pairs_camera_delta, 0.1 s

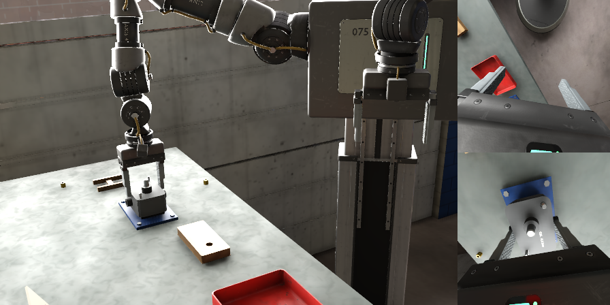R -218 91 1348, 4 94 35, -89 19 -41, 78. L 301 -32 957, 4 94 35, 97 4 -23, 110. Base. Camera 619, -4 -94 -35

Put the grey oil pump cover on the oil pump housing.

R: position x=+0 y=+0 z=+0 rotation rx=+0.0 ry=+0.0 rz=+0.1 grip=+11 | L: position x=+0 y=+0 z=+0 | base forward=+0 left=+0 turn_left=+0.0
